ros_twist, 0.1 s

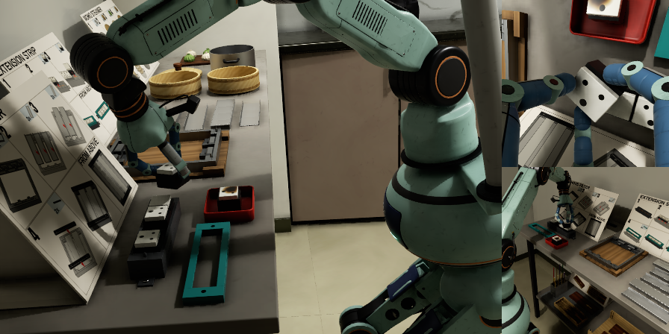R 461 186 109, -24 -45 -86, 35 78 -51, 35, tips 0 -19 144, 27 12 146, -26 11 146. Base. Camera 272 1210 510, 4 -93 -38, -100 -1 -9

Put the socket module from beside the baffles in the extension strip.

twist: {linear: {x: 0.055, y: 0.221, z: -0.020}, angular: {x: -0.10, y: 0.00, z: 1.02}}
gripper: {position: 0.020}
thumb: {thumb_x: 0.000, thumb_y: 0.000, thumb_z: 0.000}
index: {index_x: 0.000, index_y: 0.000, index_z: 0.000}
middle: {middle_x: 0.000, middle_y: 0.000, middle_z: 0.000}
cmd_vel: {linear: {x: 0.000, y: 0.000}, angular: {z: 0.00}}
